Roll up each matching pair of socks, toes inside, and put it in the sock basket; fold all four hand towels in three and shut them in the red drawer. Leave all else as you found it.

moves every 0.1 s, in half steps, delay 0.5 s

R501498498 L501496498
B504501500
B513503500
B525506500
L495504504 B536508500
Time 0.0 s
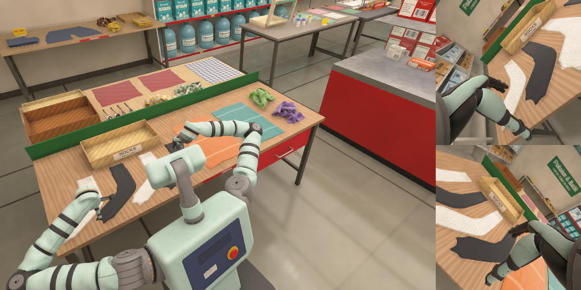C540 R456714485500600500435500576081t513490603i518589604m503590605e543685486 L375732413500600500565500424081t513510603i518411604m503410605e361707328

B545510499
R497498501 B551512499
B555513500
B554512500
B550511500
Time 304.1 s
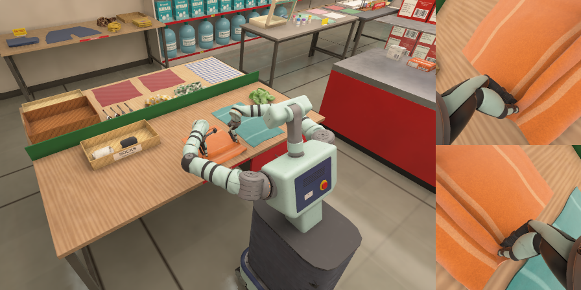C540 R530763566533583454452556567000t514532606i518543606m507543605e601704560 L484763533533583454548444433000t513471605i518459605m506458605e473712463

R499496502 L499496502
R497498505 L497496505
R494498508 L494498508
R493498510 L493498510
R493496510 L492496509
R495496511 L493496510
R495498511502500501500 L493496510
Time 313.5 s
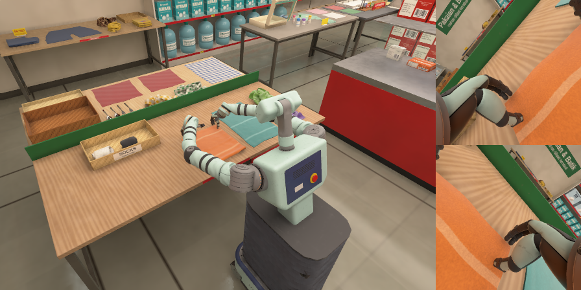C540 R498764610500600500441500581040t513513604i518566605m503566605e581711563 L453764576500600500558500419040t513487604i518435605m504434605e473718482

R504504498 L501512498
R504502498 L502510497
R504502498 L502510497
R502504497
R501504498 L501508496m499500501
R503504499 L501506496
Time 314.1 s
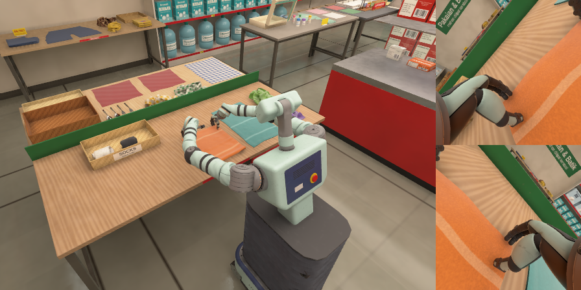C540 R498766610500600500441500581040t513513604i518566605m503566605e581712563 L453767576500600500558500419040t513487604i518435605m504434605e474719482

R501504498 L499504497
Lm500501501
R503504499
Rm500501501
hold
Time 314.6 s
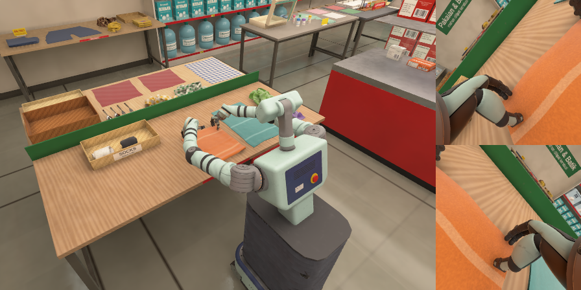C540 R498767610500600500441500581040t513513604i518565605m503565605e580713562 L453768576500600501558500419040t513487604i518434605m504434605e475720483

hold
R502504497t500505500i500496500m500496500 L502504497t500495500i500505500m500506500
R503502495m500495500 L503504495
R506502494i500495500 L503504492i500505500
R506502494t500504500i500495500m500495500 L503504492t500496500i500505500m500506500
R506502494t500504500m500496500 L503504492t500496500i500505500m500506500
R506502494t500504500i500495500m500496500 L504504491t500496500i500505500m500506500
R506502494t500504500i500495500m500496500 L506504492t500496500i500505500m500506500
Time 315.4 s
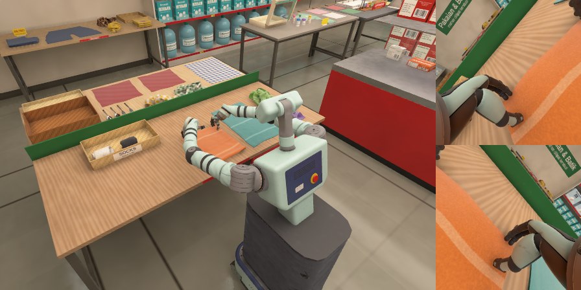C540 R498768610500600500441500581040t512513604i518565605m504565605e580713562 L453768576500600501558501419039t513487604i518435605m503435606e475720483

R507502493t500504500i500495500m500496500 L504504493t500496500i500505500m500506500
Rt500504500i500495500m500496500 L504506493t500496500i500505500m500506500
R506502494t500504500i500495500m500496500 L503504492t500496500i500505500m500506500
R504502493t500504500i500495500m500496500 L503504492t500496500i500505500m500506500
R504504493t500504500i500494500m500496500 L503504492t500496500i500505500m500506500
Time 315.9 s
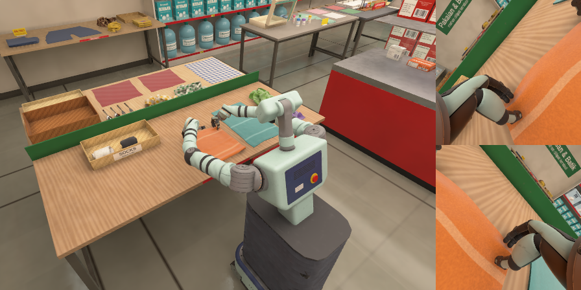C540 R499767609500600500441500581028t513518604i518559605m504558605e582712563 L454768575500600501558500419026t513481604i518443605m504443606e473720481

R506504494t500504500i500494500m500496500 L504506493t500496500i500505500m500506500
R506502494t500504500i500494499m500496500 L504506493t500496500i500505500m500506500
R506504494t500504500i500494499m500496500 L504506493t500495500i500506500m500504500
R506504494t500504500i500494499m500496500 L504508491t500494500i500506499m500500499
R506502494t500504500i500495500m500496500 Lt500493500i500507498
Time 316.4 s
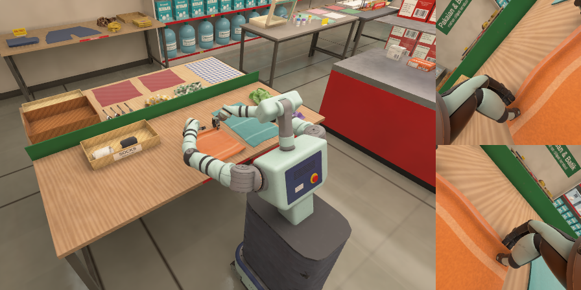C540 R499767608500600500441500581017t513523604i518552606m504552605e583712564 L454768574500600501558500419013t513476604i518450605m504451606e472720480

Rt500505500i499494499m500495500 L502506494t500492499i500505498
R502504497t500506500i499498499m500495500 Lt501491497i499507497m500505498
Rt500507500m500494500 Lt502479491i498516493m500510496
Rt500503499i500499499m500493499 Lt504469484i497523489m501513494
Rt501511497i499492498m500496498 Lt504467483i497524488m501512494
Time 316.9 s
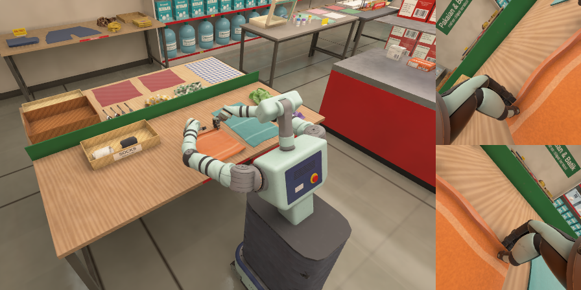C540 R500767607500600500441499581007t513527604i518546606m504547605e585712565 L455767573500600501558501419005t513473605i518455606m504456606e471720479

Rt502524491i498483494m501492495
Rt504534483i498477489m501489493
Rt505536481i497476487m501488492 Lm501512494
Rt504537481i495479488m500487492
Ri496478488m501487493 Lt504467483
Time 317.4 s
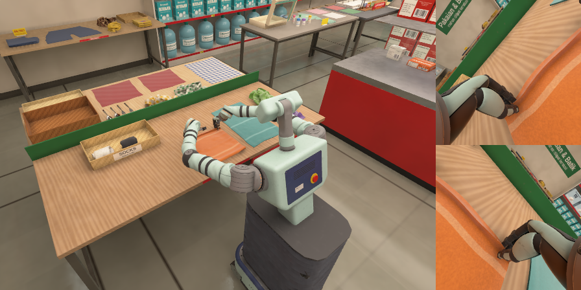C540 R500767606500600500441499581004t512528606i518546606m503544607e585712565 L455768573500600501558500419001t513470605i518457606m502457605e471721479

Li497523488
hold
R504500498 L502502497
R506492494502500501500 L503494495501498503500
R508482491503500502500 L506480492
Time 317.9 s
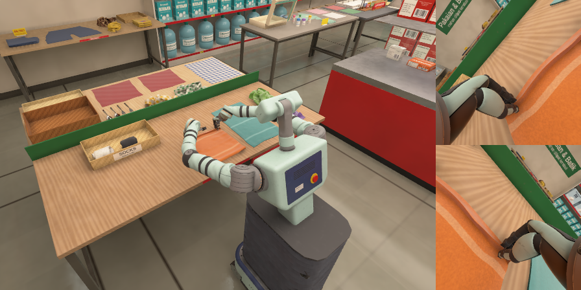C540 R500767606500600500441500581001t512530605i518542605m504543606e585712565 L455768573500600501558500419000t513470605i518458606m505458605e471721479

R510468485503500502500 L507466486503500502500
R515458478505500503500 L512458482507500504500
R518456476505500503500 L514456476507500504500t504466482
R521456473505500503500 L518456474
R522458471503500502500 L519458472503500502500
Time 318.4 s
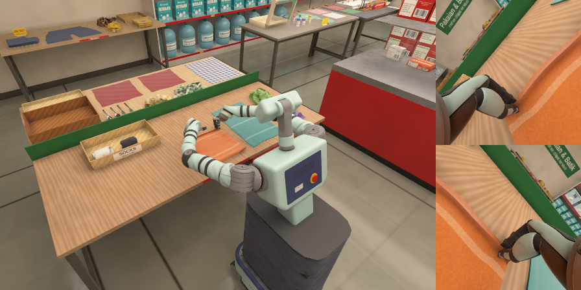C540 R501767606499600501441499581001t513530605i518542605m504544606e586711566 L455767573499600501559501419000t513471605i518459605m505458605e471720478

R523460470503500502500 L523460470505500503500
R525466466503500502500 L525466466503500502500
R527472463503500502500 L526472462503500502500
R529480461503500502500 L527478460503500502500
R530484460502500501500 L528482459502500501500
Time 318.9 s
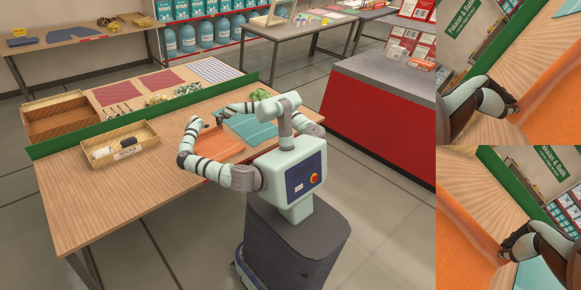C540 R505756600496600506442493581001t513530605i518542605m504544606e594704570 L459756567496600505559507419000t513471605i518459605m505458605e465717472

R529486457502500501500 L531486458502500501500
R529490457503500502500 L532490456503500502500e488492475
R532494456503500502500 L530494455503500502500
R532498456503500502500 L529498457503500502500
R531504458503500502500e515506503 L531504458503500502500
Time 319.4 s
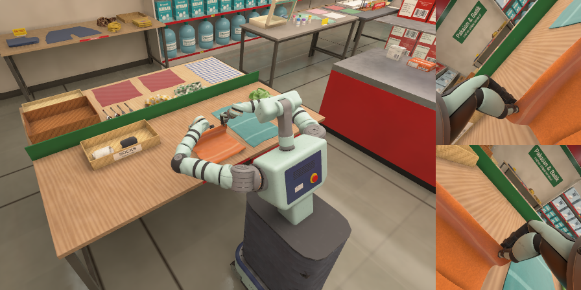C540 R512749591493599510442488581001t513530605i518542605m504544606e602698573 L466749558493599510558512420000t513471605i518458605m505458605e460715464

R531510458503500502500 L531510458503500502500
R531514458503500502500e509498501 L531514458503500502500
R528518459503500502500e498470496 L530518460503500502500
R524520461503500502500e482442488 L527520460503500502500
R523524462504500501500e464424478 L525524464503500502500
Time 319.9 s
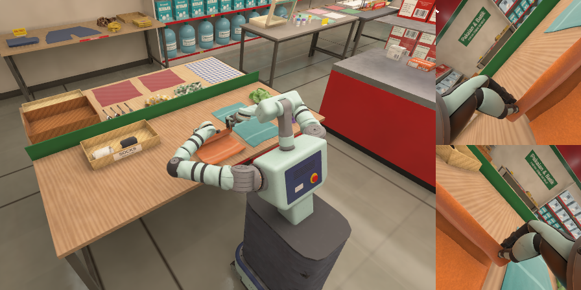C540 R520747579490599514442483580001t513530605i518542605m504544607e609694574 L474747547490599514558517420000t513471605i518458605m505458605e457713456

R522528464504500501500e444414465 L525528466
R521530469502500501500e428408446 L523530470502500501500
R519528472502500501500e404402421 L518528474503500502500
R517526475e386412397 L516526477
R514522483e390436387 L512524482
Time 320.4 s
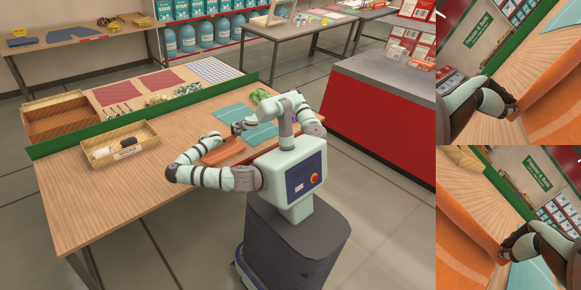C540 R527753569487598517443478579000t513530605i518542605m504544607e610688573 L482752536488598518557522421000t513471605i518458605m505458605e455716450

R511512495501504498500e417464405 L508514491
R506502502e457484446 L504504498499500502500
hold
hold
hold
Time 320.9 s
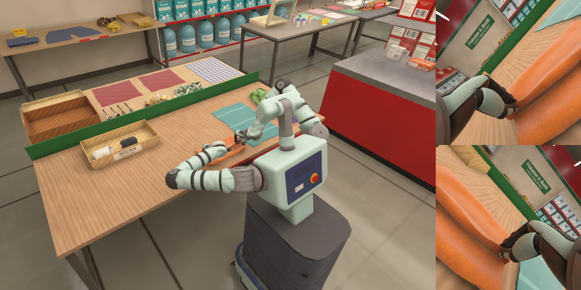C540 R532761561485597520442475578000t513530605i518542605m504544606e588662554 L487761529486597520557524422000t513471605i518458605m505458605e456722446

hold
hold
R503500499 L503498499502500501500
hold
hold
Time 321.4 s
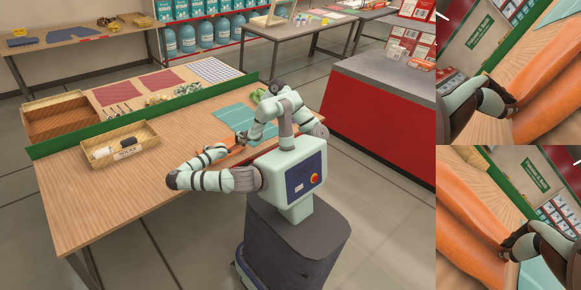C540 R533762561486597520443475579000t513530605i518542605m504544606e577657541 L487762528486597519557524421000t513471605i518458605m505458606e456723446

hold
R506498499498500499500t504533483i497480489m500488493e507506512 L501498498497500498500t504469484i498520489m499510494
R506500499497500498500t502519492i498493496m500497496e516506523 L504498498495500497500t502482493i499508496m499501498
R507500497495500497500t500500498i499510501m499510500e518506524 L505498496495500497500t500500499i500490501m498490500
R507498497494500498500t500491499i500515501m498514500e515504517 L505498496495500497500t500508500i500485501m498487500
R505496496494500498500t500489500i501517500m498513500e517504518 L505496496495500497500t500510500i500483500m498487499
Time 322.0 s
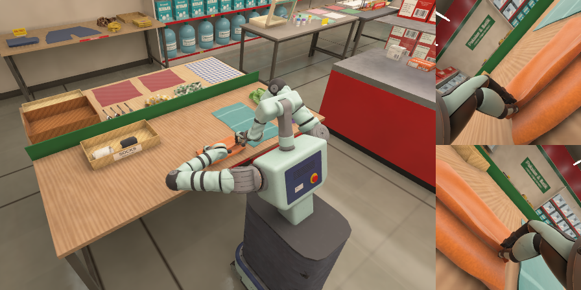C540 R533763561486597520443475579000t513530605i518542605m504544606e577657541 L487762528485597520557525422000t513471605i518458605m505458606e456724446

R505498496493500496500i500511498e517506518 L505498496495500497500t500510500i500489499
R504498498493500496500t500496500i500504499m500503499e515506517 L505498496495500497500t500505500i500496499m499496500
R505498496495498497500i500499500e513506516 L505498496495500497500t500501500i500501500
Rm500499500e508506510 L504496498497500498500m500501501
Rm500499500 Li500501500m500501500
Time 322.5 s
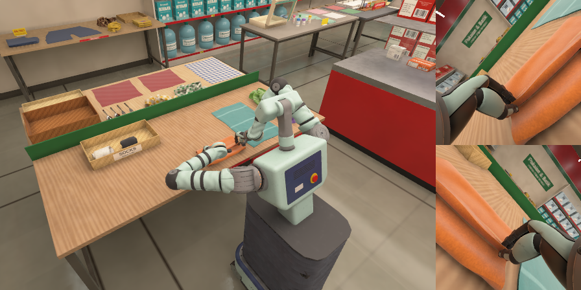C540 R534763561488598517443479580008t513530604i517549606m504551606e580657545 L488763528488598516557520421008t513471604i518451606m504450605e456723446

L501496498
hold
hold
hold
hold
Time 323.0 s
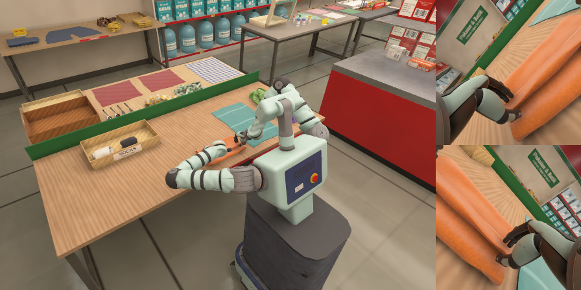C540 R534763560491599512442485580025t513521604i518559606m504558605e584658548 L488763527491599512558515420025t513480604i518442606m503442605e456722447

hold
L504496498
hold
L503496499
hold
R502498497498500499500t500494500i500505500m500506500 L504498498498500499500t500505500i500494500m500494500
R506498492495500497500t500492500i500508500m500508500e509504511 L507498493495500497500t500508500i500492500m500492500
R511498488490500493500e519504518 L511498488490500493500
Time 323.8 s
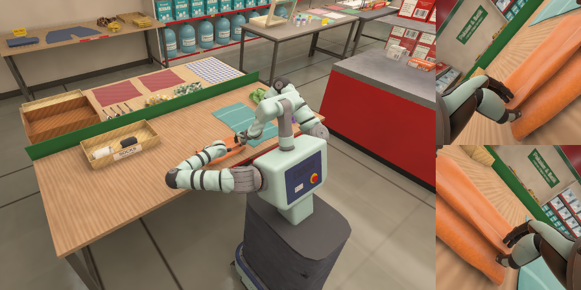C540 R534763560491599512442485580024t513521604i518558606m503558605e584658548 L488763527491599512558515420024t513479604i518442605m503442605e456722447

R514500483485500490500e526504522 L514498483485500490500
R517500478483500489500e528508524 L518498476483500489500
R521498473483500489500e528510524 L521498473483500489500
R523496470485500490500e526512522 L522496471483500489500
R523496470485500490500e524508518 L523496470485500490500
R522492471488500492500e524510518 L520492470488500492500
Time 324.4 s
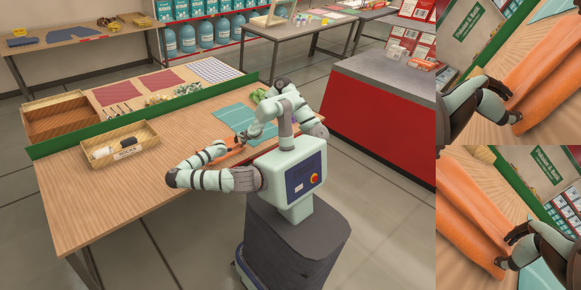C540 R535763558494599508441490580037t513515604i518564606m503564605e586658550 L490763525494599508558510419037t513485605i518436605m503436605e456721447

R521482473492500494500i500499499e525502512 L519480472492500494500
R517472478493500496500 L517470478493500496500
R510468485493500496500 L512466486493500496500
R504464493495500497500e528492505 L506462494495500497500
R501464498497500498500e529500510 L503464499497500498500
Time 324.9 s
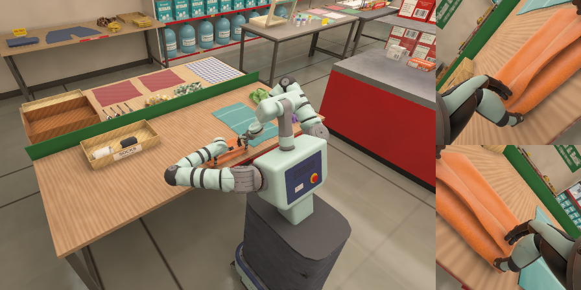C540 R541763551505600494441508581041t513513604i518566606m503566605e594659555 L495763518505600494558492419040t513487604i518434605m503434605e455717447

R502462501497500498500e524488500 L501462503497500498500
R501460503497500498500e523490499 L499460502497500498500
R498462503497500498500e524500507 L498460503497500498500
R496464507497500498500e522504507 L497462505
R497468508 L497468508498500499500
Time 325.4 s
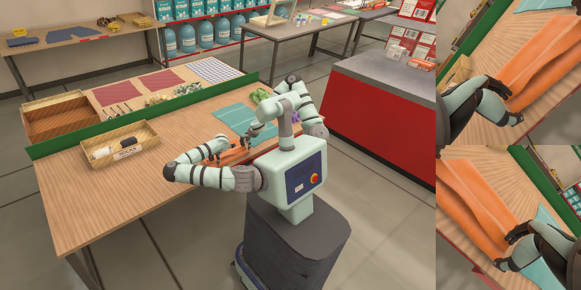C540 R544756546509599488442515580040t513513604i518565605m503566605e601656556 L499756513509599488558485420040t513487604i518434605m503434605e454710448

R497474505498500499500 L498476506498500499500
R498482503 L498482503
L500490500
hold
hold
